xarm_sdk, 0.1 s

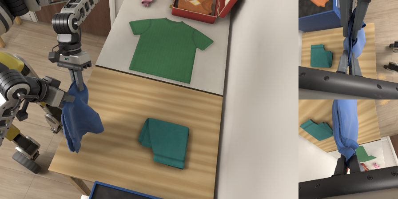R 446 22 1142, 19 50 -85, -98 1 -21, 8. L 440 77 1131, 36 -40 -84, -92 -5 -38, 5. Base. Camera 823 -217 1836, -19 47 -86, 87 50 8
right.set_servo_cartesian([446.3, 22.5, 1142.2, -166.3, 29.4, -83.9])
right.set_gripper_position(61)
left.set_servo_cartesian([440.1, 77.3, 1131.0, -155.9, -23.1, -96.6])
left.set_gripper_position(41)
base.move(0.0, 0.0, 0.0)

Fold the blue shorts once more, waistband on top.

right.set_servo_cartesian([446.1, 22.6, 1142.6, -166.3, 29.4, -84.0])
right.set_gripper_position(51)
left.set_servo_cartesian([441.6, 78.5, 1133.0, -157.5, -24.6, -97.0])
left.set_gripper_position(26)
